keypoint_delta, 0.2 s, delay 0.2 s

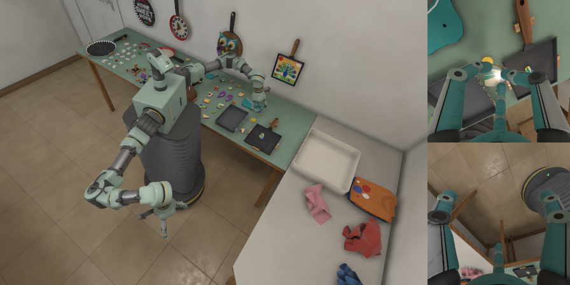R -152 924 289, 0 100 0, 2 0 100, 142, tips 0 -82 147, 71 41 147, -71 41 147. L 362 1003 1048, 22 97 -10, 86 -24 -44, 26, tips 0 12 142, 24 -7 146, -24 -8 146. Base. Camera 1128, 4 80 60, 100 -5 0

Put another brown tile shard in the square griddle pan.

R500500500500501500500500500i500500500m500500500 L498507359496502525517496500t500500500i484503494m516504494 B500500500
